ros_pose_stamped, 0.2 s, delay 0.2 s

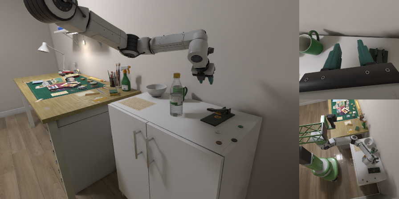R 942 -163 164, 69 23 -69, 31 -95 -1, 40. Camera 208 -642 370, 57 75 -34, 79 -62 -4
pose: {position: {x: 0.9425, y: -0.1627, z: 0.1640}, orientation: {x: -0.908, y: -0.141, z: -0.390, w: 0.064}}
gripper: {position: 0.0402}

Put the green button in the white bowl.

pose: {position: {x: 0.9249, y: -0.2574, z: 0.1302}, orientation: {x: -0.908, y: -0.123, z: -0.397, w: 0.056}}
